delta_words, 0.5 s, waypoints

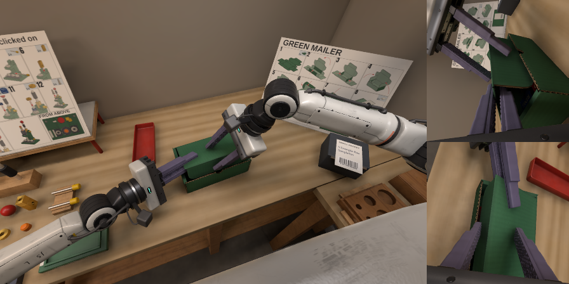R 3 445 311, -49 87 9, -34 -29 90, 59. L -60 449 304, 72 19 67, 11 92 -37, 8. Base. Head -17 51. Camera 553, 0 77 63, 100 0 0

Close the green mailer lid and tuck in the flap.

R right 2 down 4 near 3 tipnear 1 close 3 L right 2 down 4 near 2 tipaway 2 tipleft 1 close 8 B500500500 E500500
